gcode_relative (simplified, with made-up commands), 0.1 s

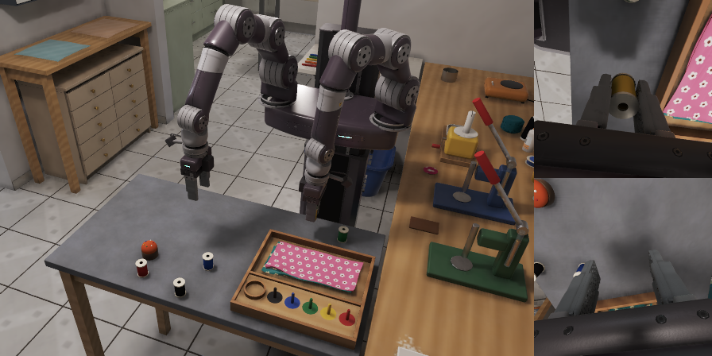R 470 -274 1024, -1 1 -100, -100 0 1, 60. L 333 33 930, 0 0 -100, 100 1 0, 30. Base. Camera 1382 260 1783, -78 -28 -57, -36 93 3

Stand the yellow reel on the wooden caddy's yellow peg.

T1 G91 G1 X-0.5 Y0.2 Z0.2
T2 G91 G1 X-0.2 Y0.0 Z12.5 A0.0 B0.0 C0.0 S24.6
